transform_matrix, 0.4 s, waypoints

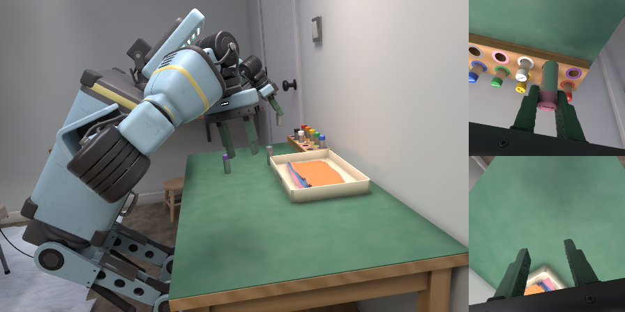R 398 -407 986, 14 -7 -99, -87 47 -16, 45. L 619 215 954, 48 -1 -88, 1 100 0, 22. Base. Camera 331 -1109 1178, 7 96 -27, 99 -10 -11
right matrix: -0.476 -0.868 0.141 0.398 -0.879 0.470 -0.073 -0.407 -0.003 -0.158 -0.987 0.986; gripper: 0.045
left matrix: -0.878 0.011 0.478 0.619 0.009 1.000 -0.007 0.215 -0.478 -0.001 -0.878 0.954; gripper: 0.022
base: 0.000 0.000 0.000

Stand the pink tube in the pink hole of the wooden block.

right matrix: -0.476 -0.868 0.141 0.398 -0.879 0.470 -0.072 -0.407 -0.004 -0.158 -0.987 0.986
left matrix: -0.876 0.038 0.482 0.681 0.035 0.999 -0.014 0.125 -0.482 0.005 -0.876 0.944; gripper: 0.018
